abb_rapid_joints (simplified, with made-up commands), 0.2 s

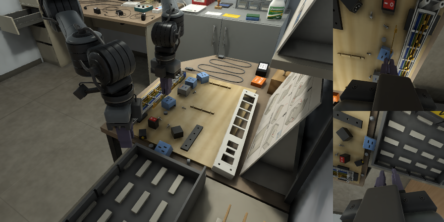R joints -15 -9 29 110 -22 -93 -39, 302 -362 134, 0 0 -100, 50 -87 0, 21. L joints 0 5 -55 89 -26 -84 -9, 233 -56 77, 0 0 -100, -100 0 0, 4. Torso joints 647. Base. Camera 594 -638 531, -41 66 -63, 86 51 -3
T_ROB_R: MoveAbsJ [-14.6,-9.5,29.3,110.0,-21.7,-93.0,-39.0], v10, fine, tool0;
T_ROB_R: g_MoveTo 20.9;
T_ROB_L: MoveAbsJ [0.0,4.6,-55.0,88.7,-25.6,-84.2,-9.1], v10, fine, tool0;
T_ROB_L: g_MoveTo 3.9;
Set_torso [647.1];
Set_base [0.0,0.0,0.0];

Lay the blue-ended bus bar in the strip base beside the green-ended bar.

T_ROB_L: MoveAbsJ [0.5,4.1,-62.9,87.8,-22.1,-83.8,-4.9], v300, fine, tool0;
T_ROB_L: g_MoveTo 0.0;
Set_base [-0.2,0.1,0.0];
